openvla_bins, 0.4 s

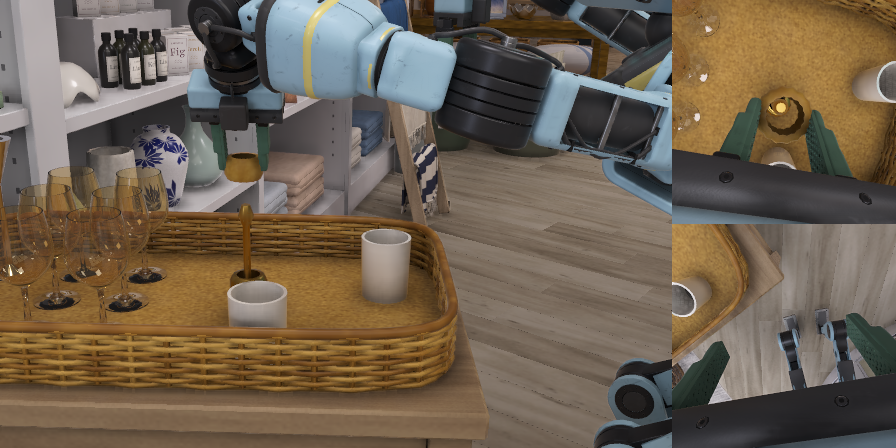R 189 -240 1259, -1 95 32, 43 -28 86, 110. L -120 -84 1030, -1 73 68, 100 2 -2, 41. Camera 483, 1 -95 -32

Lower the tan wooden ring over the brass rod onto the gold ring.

128 128 128 128 128 128 255 130 141 133 128 128 128 83
